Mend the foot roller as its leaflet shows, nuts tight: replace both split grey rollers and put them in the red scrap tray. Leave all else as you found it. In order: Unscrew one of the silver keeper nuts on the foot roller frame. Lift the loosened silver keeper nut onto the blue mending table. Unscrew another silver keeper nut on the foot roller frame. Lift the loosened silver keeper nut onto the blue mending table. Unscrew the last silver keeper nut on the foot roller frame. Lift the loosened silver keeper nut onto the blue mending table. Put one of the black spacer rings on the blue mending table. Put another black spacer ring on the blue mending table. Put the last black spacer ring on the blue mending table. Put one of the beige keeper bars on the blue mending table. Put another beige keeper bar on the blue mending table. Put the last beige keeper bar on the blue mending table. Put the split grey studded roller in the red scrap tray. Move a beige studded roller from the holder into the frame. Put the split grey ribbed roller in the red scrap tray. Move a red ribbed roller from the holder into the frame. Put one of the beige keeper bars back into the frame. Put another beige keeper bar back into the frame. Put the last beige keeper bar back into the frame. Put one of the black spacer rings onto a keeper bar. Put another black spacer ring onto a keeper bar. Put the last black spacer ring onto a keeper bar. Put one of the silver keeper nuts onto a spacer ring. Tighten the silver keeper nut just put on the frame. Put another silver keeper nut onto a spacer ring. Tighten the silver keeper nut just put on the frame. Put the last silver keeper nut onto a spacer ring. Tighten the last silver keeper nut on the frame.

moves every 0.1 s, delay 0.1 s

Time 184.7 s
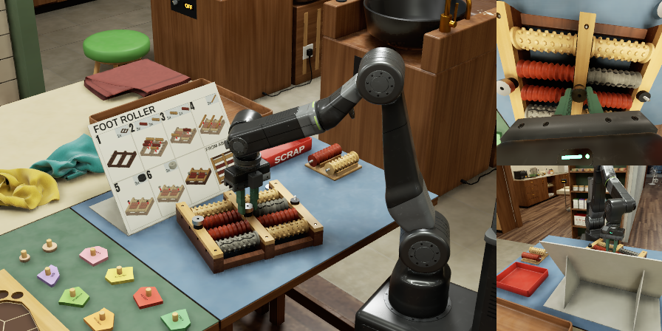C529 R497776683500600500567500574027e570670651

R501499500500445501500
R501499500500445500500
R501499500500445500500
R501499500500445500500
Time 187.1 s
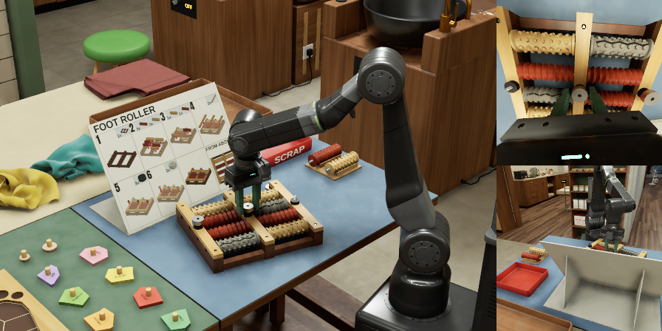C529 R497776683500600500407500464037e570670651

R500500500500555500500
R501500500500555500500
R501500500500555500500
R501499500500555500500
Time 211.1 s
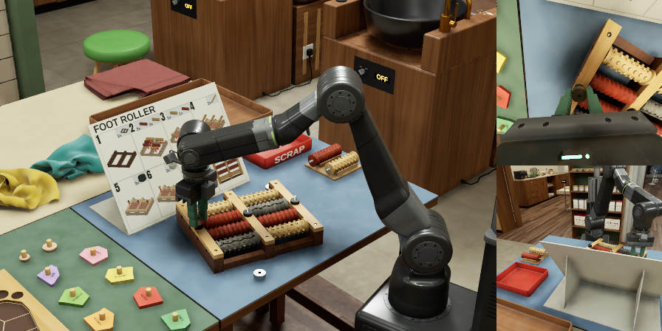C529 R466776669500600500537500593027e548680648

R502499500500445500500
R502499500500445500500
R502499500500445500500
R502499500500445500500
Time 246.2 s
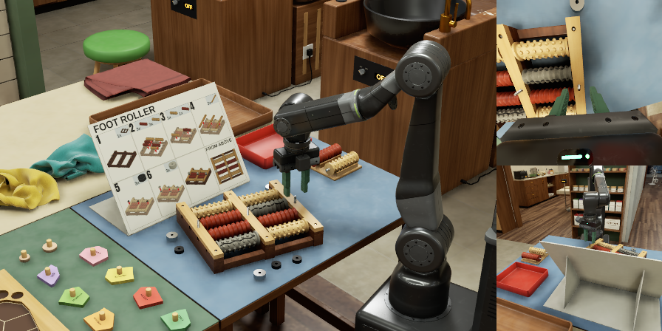C529 R528772697500600500591500542040e592666650

R499522500
R500511499500500500473
R501505499
hold
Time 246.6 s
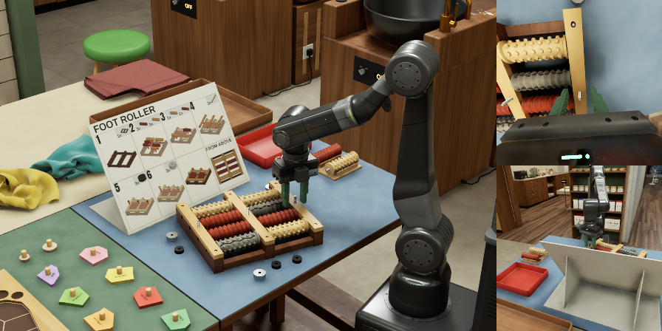C529 R527780697500600500591500542040e586667652

hold
hold
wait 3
R501492500
R501483500
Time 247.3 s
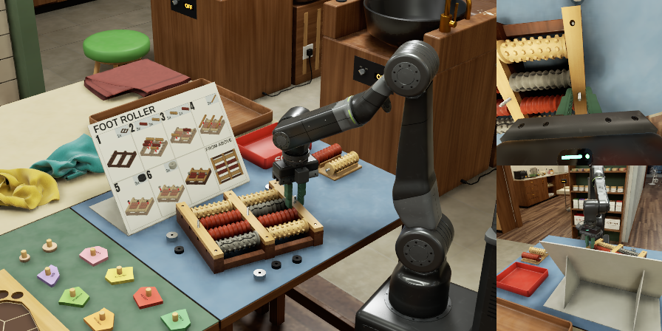C529 R527779697500600500591500542024e587666652

R501475500
R503472502
R518479514
R535492527
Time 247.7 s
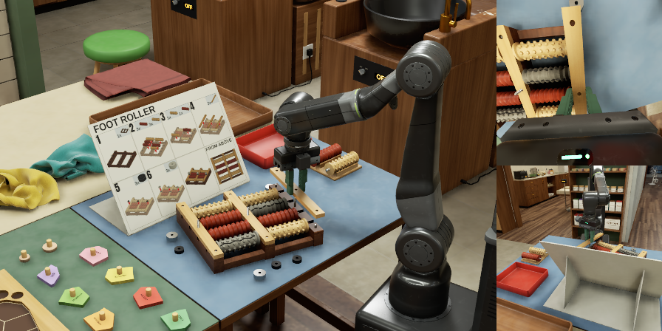C529 R531769700500600500591500542024e594666649

R545508535500501500500
R546523537
R537538529
R525547519
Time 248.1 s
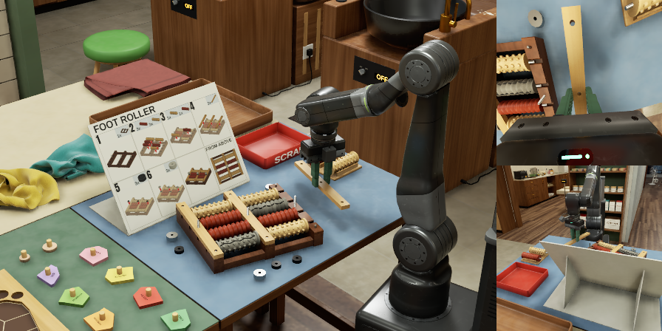C529 R549778714499600499591501542024e593666653

R513539509
R505526502
R501515500
R500509499501500500516
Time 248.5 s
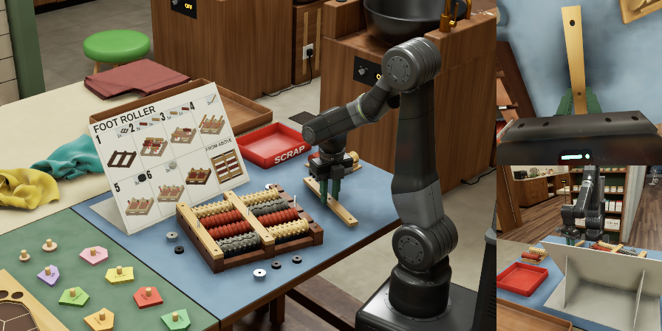C529 R552791717500600500591500542024e586667661

hold
hold
R500500500
hold
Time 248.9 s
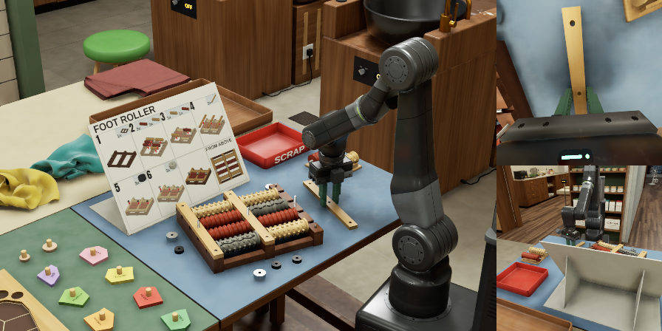C529 R552792717500600500591500542040e586668661

hold
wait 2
R500490500
R499478499
R493467495
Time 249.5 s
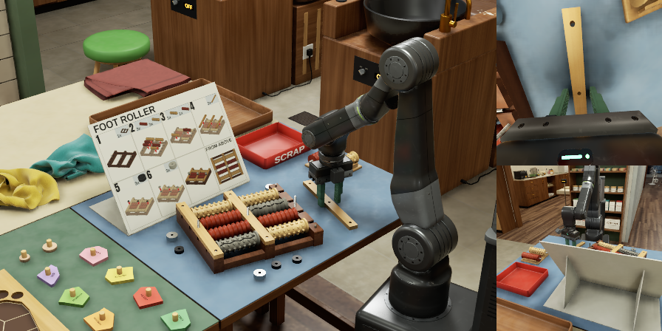C529 R552791717500600500591500542040e587667660

R484460490
R471461482
R459467474
R451476470
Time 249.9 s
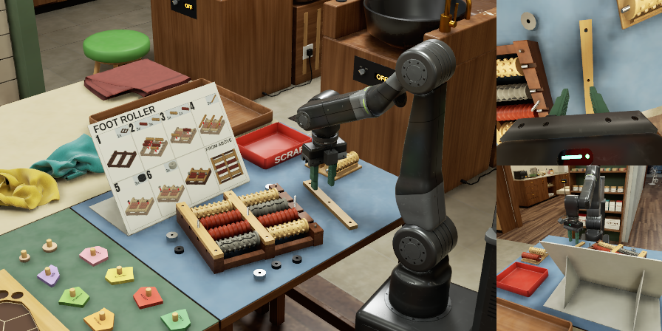C529 R542773711500600501591500542040e594666650

R448484468
R447490468
R446495467
R445501467499499501500
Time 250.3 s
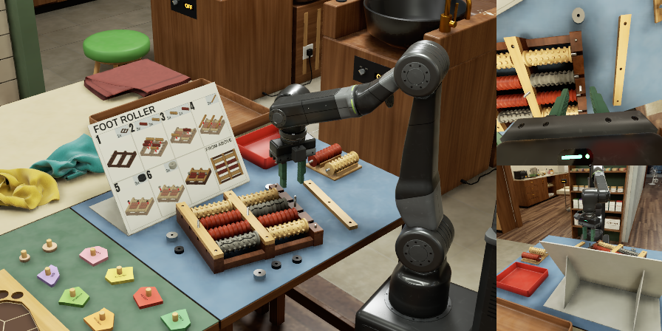C529 R520766697500600501591499542040e587666651

R448506468
R458513474
R470518481
R484513490
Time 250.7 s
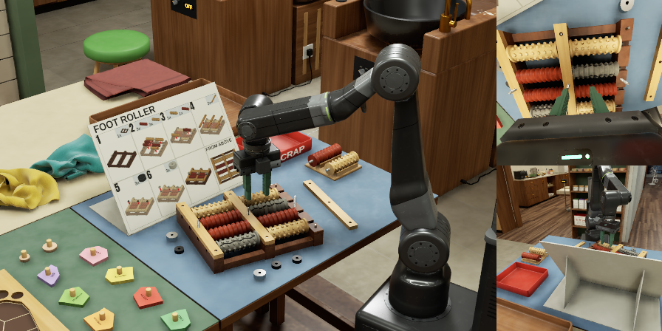C529 R499769684500600501591500542040e573669651

hold
hold
hold
hold
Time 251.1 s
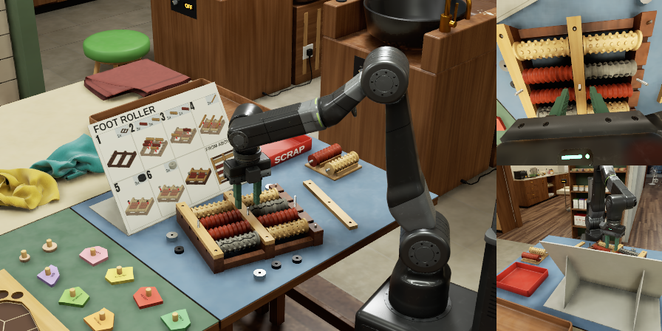C529 R497772683500600500591500542040e572670651

hold
R501513500
R501526501
R501522501
